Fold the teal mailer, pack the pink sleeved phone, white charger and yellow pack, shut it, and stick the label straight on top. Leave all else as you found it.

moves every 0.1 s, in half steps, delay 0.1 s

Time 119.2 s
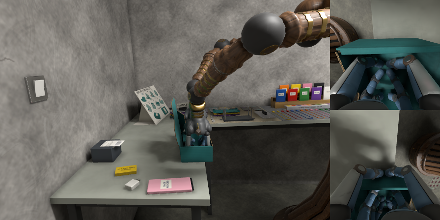C512 R534602516499600499563500423031t500480674i517496674m494530674r470507674e591481586 L531607482497600504422500438017t500517673i518499673m497481673r479498674e567486395

Rt500508496i486504492m507486494r513493494
Ri485504492m507485494r514493494
Rt500509495i484504491m507484493r515493493
R501522496
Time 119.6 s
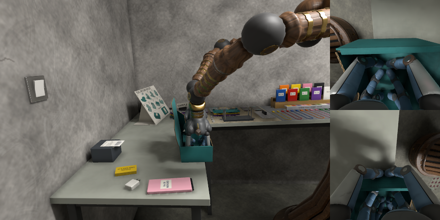C512 R534603516499600500563500422027t500481673i516496673m494528673r472506673e591481586 L531607482497600504422500438017t500517673i518499673m497481673r479498674e567486395

Rt500509496i484504491m506485493r514494494
Rt500508496i484504491r512495495
Rt500508496i485504490m504488494r511496495
Ri485504490m502490494
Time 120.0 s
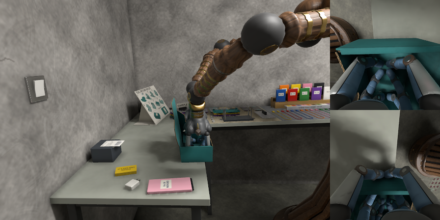C512 R534604517499600500563501423017t500484672i512496671m497521671r479503670e591482586 L531607482497600504422500438017t500517673i518499673m497481673r479498674e567486395

Rt500508495i484503490m501491495r508499495 Lm503495504
R500504489497498499500t500511495i481503489m501488495r511499495
R502490493496498499500
R502482495487500500500 Li508500505r494501504
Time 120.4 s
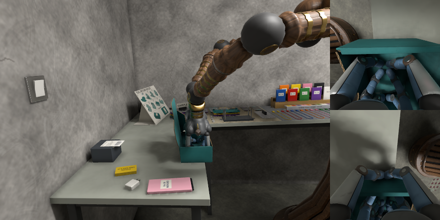C512 R534604516500600500564500423012t500486672i510497671m497518670r482502670e591482586 L530607480497600503422500437014t500516672i517500672m498483672r482499673e567486395

R501480497475500502500i481502487m502488492r512499493 Lt500510506i509500505m502491505
R501478502467500503500t500511493r511498493e540520566 Li509500506r492500505
R499476504465500502500i481504486m504489492 Lt500511507i510500506m502490506
R499480504469500502500r511496493
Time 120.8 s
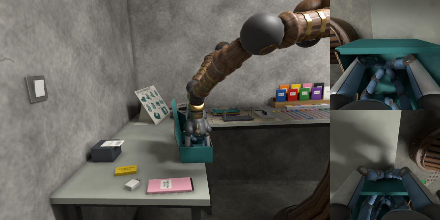C512 R534602516498598482564487424011t500486673i510496672m495517671r483505670e599486599 L530607480497600502422499437013t500516672i517500672m498484672r482500673e567485395

R499488503482500502500 Lr491500505
Rm506487491 Lm502489506
Rr512494491 Li511500506
R499490498496500499500
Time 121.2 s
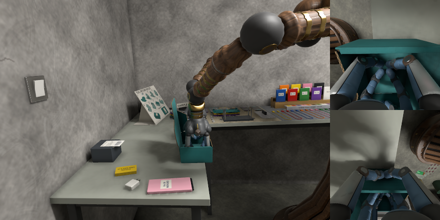C512 R534601516497596472565480426012t500486673i511496672m495518671r482506671e602489603 L530607480497600502422499437013t500516672i517500672m498484672r482500673e567485395

R500490500
hold
Rm507487491
hold
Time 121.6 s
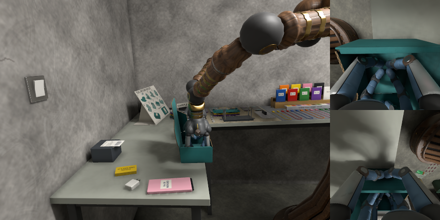C512 R534601516497596471565480426012t500486673i511496672m495518671r482506671e602490603 L530607480497600502422499437013t500516672i517500672m498483672r482500673e567485395

Ri481505486r512493491
hold
R500492500502502499500
R499496498515502499500
R501502496525500498500
R500506494528500496500i481504486m507487491e457468439
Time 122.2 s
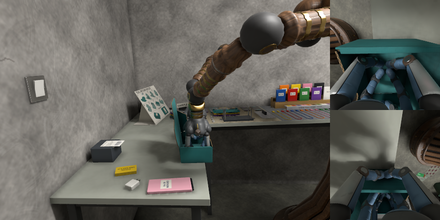C512 R534601516498598481564487424011t500487673i510496672m495517671r483505670e598485598 L530607480497600502422499437013t500516672i517500672m498484672r482500673e567485395

R500510494527500497500t500510493m507488492r511493493
R501514496520500497500
R499518498512500498500
R500522500508500499500m506489494r509493495
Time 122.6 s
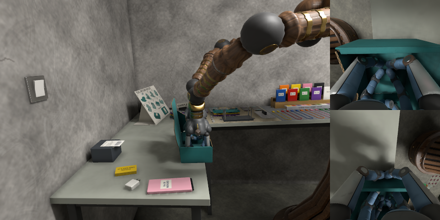C512 R534601516499600496564497423010t500487672i510497671m496516669r484505669e593481589 L530607480497600502422499437013t500516672i517500672m498484672r482500673e567485395

R502526499508500499500m506490494
R502528499508500497500m504489494r509495495
R502530499506500498500
R502530499
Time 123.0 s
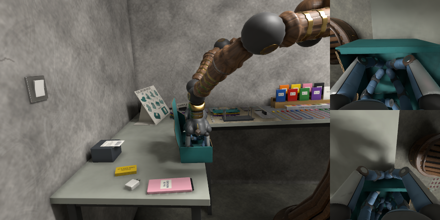C512 R533602516499600501563502423010t500487671i510497671m496517669r485505668e590480585 L530607480497600502422499437013t500516672i517500672m498484672r482500673e567486395

hold
hold
R502520499 L502522495
R501514497 L497500492501498496500
R501506497502500499500e497498492 L495468491t500512506r491500505e500480489
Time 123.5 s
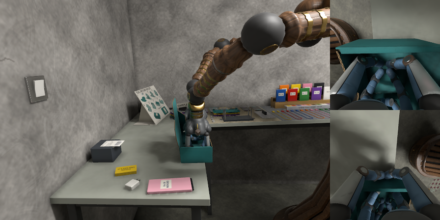C512 R533602516499600502564502423010t500487671i510497671m496517669r485505669e591480585 L530606480498600502422500437021t500519674i521500675m499479675r478500675e567486395

R503498497e498492494 L498436494i507500504e500458487
R508496499i482503488 L501410497i503500502m500496502r497500502e502444482
R511494502500500500500r510495494 L506408498500498500500i502500501m500498501r498500501
R514496514 L508428493500486500500t500497499i497500498m500504498r504500498
